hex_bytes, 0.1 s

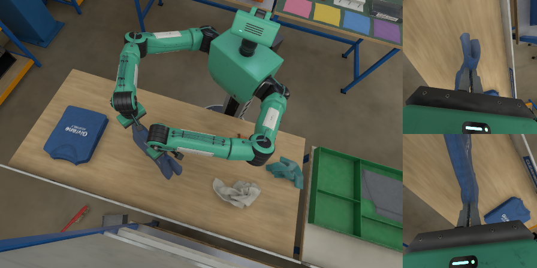R -232 886 394, 0 100 0, -72 0 -69, 4. L -100 882 259, -1 100 0, -71 -1 -70, 5. Base. Camera 2123, 7 93 37, 100 -8 0

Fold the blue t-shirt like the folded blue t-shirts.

80D7FE7FE800800800FFF80C7FD7FF800800800FFF80F7DE806
